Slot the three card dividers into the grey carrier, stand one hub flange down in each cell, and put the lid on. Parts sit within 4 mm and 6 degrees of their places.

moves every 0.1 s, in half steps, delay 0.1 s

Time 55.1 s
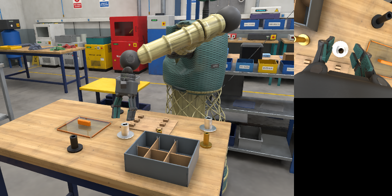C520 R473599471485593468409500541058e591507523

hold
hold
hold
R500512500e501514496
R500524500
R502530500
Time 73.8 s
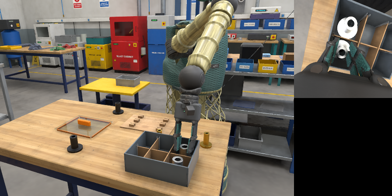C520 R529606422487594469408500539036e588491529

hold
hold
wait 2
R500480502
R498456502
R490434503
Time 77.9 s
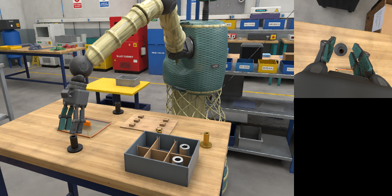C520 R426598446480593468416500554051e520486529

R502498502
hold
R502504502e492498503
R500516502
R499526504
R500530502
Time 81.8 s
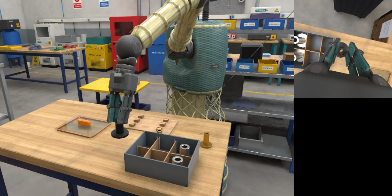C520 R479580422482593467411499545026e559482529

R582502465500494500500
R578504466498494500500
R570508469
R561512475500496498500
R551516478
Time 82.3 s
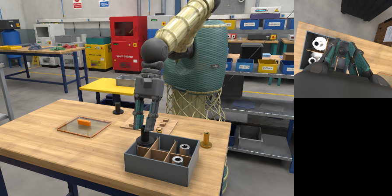C520 R499582412484593466409499541026e570487527

R532518487500498500500
R517518493
R506508499
hold
hold
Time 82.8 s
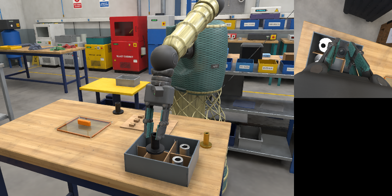C520 R503587410484593466408499540026e572490525

hold
hold
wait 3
R500516502e491502495
R501538504502500500500
R501556504
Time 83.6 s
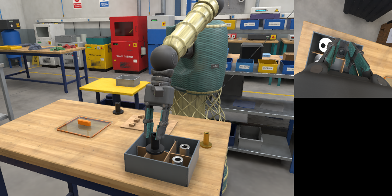C520 R503589410484593466408499540026e571492524

R500560502
R500550502
R503538504
R502528502
R502518502
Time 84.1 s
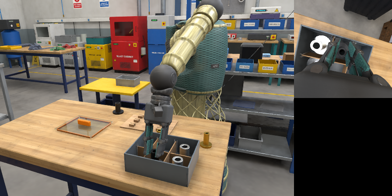C520 R503604411485593467408499540026e570498521

R500508502
hold
hold
R500500502500500500510
R500500502500500500504
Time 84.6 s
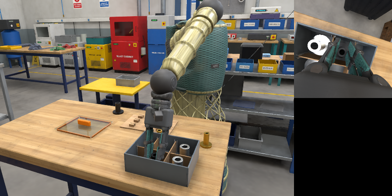C520 R503606410485593467408499540026e570499521

hold
hold
hold
hold
R502478500
R500456502e498474512
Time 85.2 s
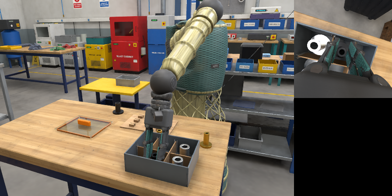C520 R503606411485593467408499540030e570498521

R496434515
R491426532500502500521
R481442562502504500500
R471466587502506500500
R463482599502508498500e494434541
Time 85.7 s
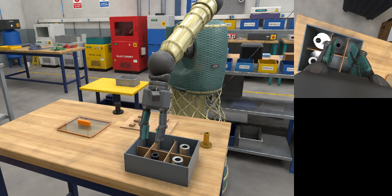C520 R500590420484593467409499542052e572483530

R463490601502508498500e490438540
R465494600502508500500e490444538
R465498600502508500500e488450538
R465500600504508499500e483454537
R463500601504508499500
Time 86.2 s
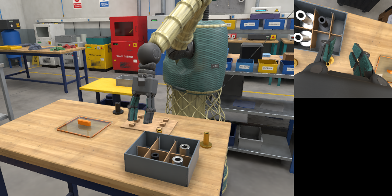C520 R490588448483593469412500548051e567467541

R463500601502508500500
R463500603502508500500
R463498601504508499500e471458537
R465498600504508499500
R465500600502508500500
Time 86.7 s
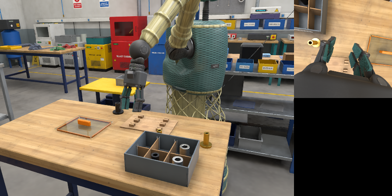C520 R480588476482594472416500554051e559454552

R463500601502508500500
R463498601504508499500e460466543
R464500599504508497500e458466545
R464500597502508498500
R466502594502508500500
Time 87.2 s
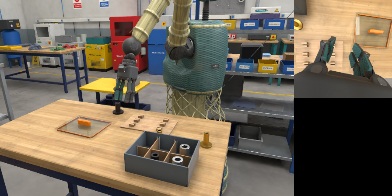C520 R469589504481595474420501560051e546444565

R467504590502506500500
R471508585502506500500
R472514579502506500500e451484536
R473518573502506500500e445488535
R479526560502506500500e440494529
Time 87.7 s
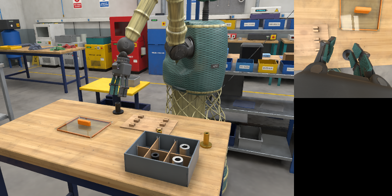C520 R461591527480595476424501565051e531438578

R483532547e439500522
R490532528502502500500e447506512
R496526513
R501514504
hold
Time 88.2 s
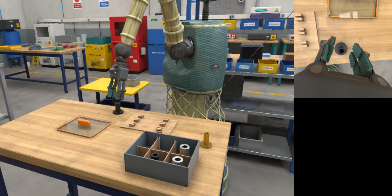C520 R457599536480595477426501567051e517439582

hold
hold
hold
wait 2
R500500502
hold
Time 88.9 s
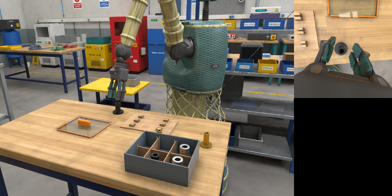C520 R457599536480595477426500567051e518439581

R500500500
hold
hold
hold
R500510502
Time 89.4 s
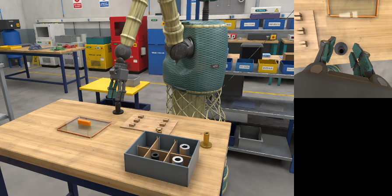C520 R457599536480595477426500567051e517439581

R503522504
R503530504
R500532502
R500526502
R502516502
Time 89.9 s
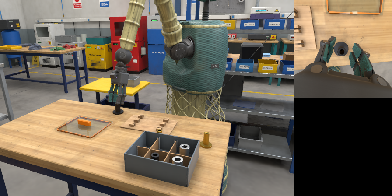C520 R457606537480595477426500567051e506442583

R502508502
hold
R502498500
hold
R500498500500500502460
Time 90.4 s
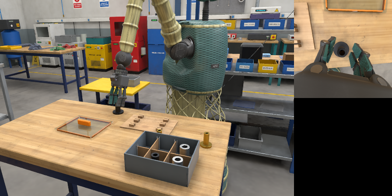C520 R458608537480595477426500567051e504442583

R500498500500500502460
R500500500500500500460
R502500500500500500475
hold
hold
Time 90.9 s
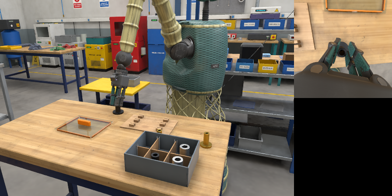C520 R458608537479595477426500567025e505442583

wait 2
R500478500
R500454500
R504424501
R508402499e634470492
R517402477500498500500e635482483
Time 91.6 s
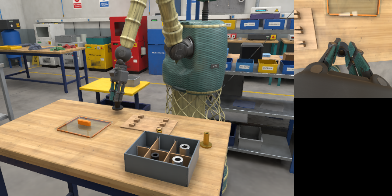C520 R458596536480595477426500567025e526437582

R523422454500496500500e623498471
R533452426500494500500e601514462
R543474408500492500500e578522458
R550486403500492502500e564526456
R550490403500492502500
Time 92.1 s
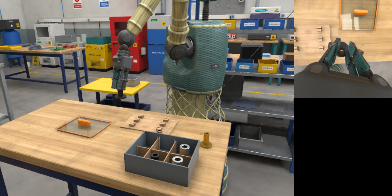C520 R466581519481595477422500563025e553440571

R550496403498492500500
R550498401498490498500
R548498404500490500500e537532464
R548498404500492500500e537534464
R552498401498492500500
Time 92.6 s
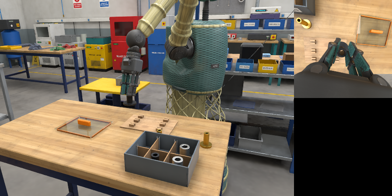C520 R480581492482596476417499556025e567450559

R550496401498490500500
R550496403498490500500
R548496404498492500500e523536466
R548496404498492500500
R546498406498490500500
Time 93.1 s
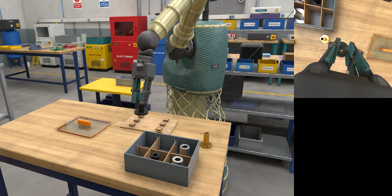C520 R494580464484595475413499549025e576461549

R545500410498490500500
R543500412498492498500
R540504419498494498500e505538467
R537508426500494500500e501538469
R532512434500494500500e500536472
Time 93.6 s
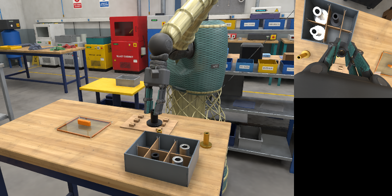C520 R506582440487595473410499543025e580473539

R526516445498494500500
R517518465
R507518483498498500500
R503508495
hold
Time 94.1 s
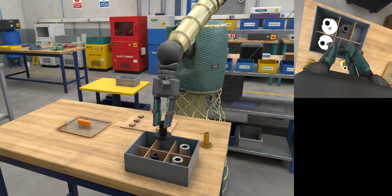C520 R511587429487595473408499539025e580480534

hold
R500496502
hold
hold
hold
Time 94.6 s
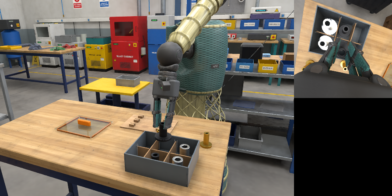C520 R511587429487595472408499539025e580479534

R502496502
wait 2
R500516502
R500538502
R502556500
R500558500
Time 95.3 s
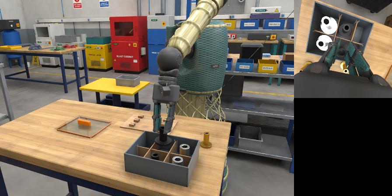C520 R511595429487595472408499539025e579483532

R500550502
R501538504e488514488
R501526504
R500518502
hold
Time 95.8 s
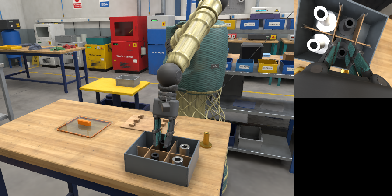C520 R511606429487595472408499539025e577487528

R502500502
hold
hold
R500500502500500500510
R500500502500500500504
hold
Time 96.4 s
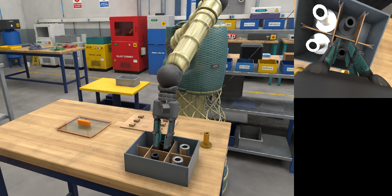C520 R511606429487595472408499539030e577487528

R502500500
hold
hold
hold
R500478502
R500456502
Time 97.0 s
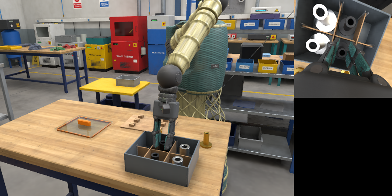C520 R511606429487595472408499539029e578487529

R507430503
R519416507498500498516e515454534
R550430521493498495500
R578454535491498491500
R595476540496498488500
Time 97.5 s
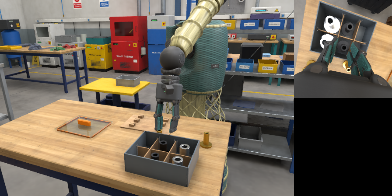C520 R519589432490594469408503538045e584474540

R599490539504498489500e543472542
R595502538517500491500e555496526
R591508541527500494500
R582514536534500495500
R572524532536500497500
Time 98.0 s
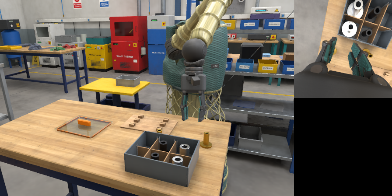C520 R544587444498598480408506539045e599474546

R552538522528500498500
R535548517520500497500
R520542509512500498500
R507530505
R502516502
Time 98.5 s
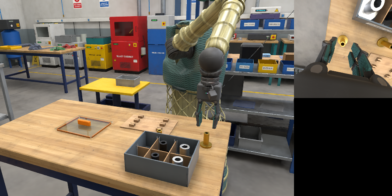C520 R555598448499600500408500540045e604482542

hold
hold
hold
hold
R500518500e489502494
R500536500e488512486
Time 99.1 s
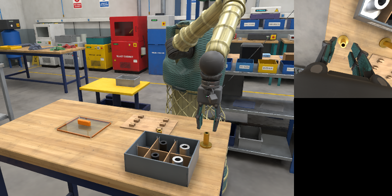C520 R555600448499600500408500539045e603483541

R498540498e494518485
R500530498e498516488
R500514502e499508492
Re500502498
hold
